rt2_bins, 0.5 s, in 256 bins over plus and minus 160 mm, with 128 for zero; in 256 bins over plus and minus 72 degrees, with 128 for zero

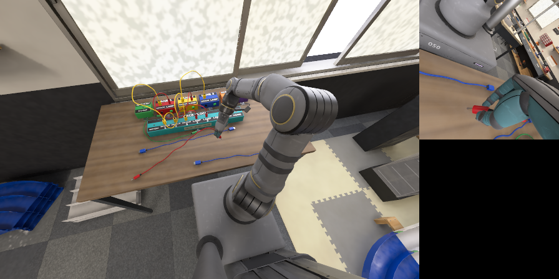R 353 23 87, 6 8 -99, -75 66 1, 2, tips 13 29 104, 13 50 106, 6 37 55. Base. Camera 7 144 625, 52 -11 -85, -21 -98 0

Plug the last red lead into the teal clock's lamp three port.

0 180 117 140 147 110 82 254 128 130 127 128 126 127 128 128 128 128 128 128
